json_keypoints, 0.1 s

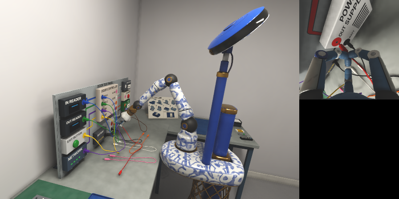R 625 -100 121, 64 1 -77, -77 -2 -64, 0, tips 0 -9 132, 7 1 134, -7 1 134. Base. Camera 137 1055 663, 19 -95 -24, -97 -22 8
{"arm": {"points": [547.6, -101.1, 213.0, 632.3, -99.6, 127.4, 616.9, -100.0, 114.5], "thumb": [0.0, -9.2, 131.7], "index": [7.5, 1.0, 134.3], "middle": [-7.3, 0.9, 134.4]}, "base": [0.0, 0.0, 0.000]}

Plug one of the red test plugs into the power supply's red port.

{"arm": {"points": [543.2, -101.4, 208.5, 634.7, -99.7, 129.9, 617.4, -100.1, 113.4], "thumb": [0.0, 0.9, 124.4], "index": [-12.5, -7.1, 117.2], "middle": [12.6, -7.2, 117.3]}, "base": [0.2, 0.0, 0.000]}
